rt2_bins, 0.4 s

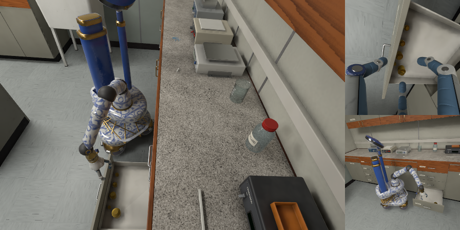R 388 -395 234, 23 7 -97, 83 50 23, 74, tips 0 -45 146, 39 22 147, -39 22 147. Camera 987 -502 1402, -42 51 -75, 71 70 8

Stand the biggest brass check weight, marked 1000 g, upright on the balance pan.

0 149 184 137 116 161 114 116 128 128 128 128 128 128 128 128 128
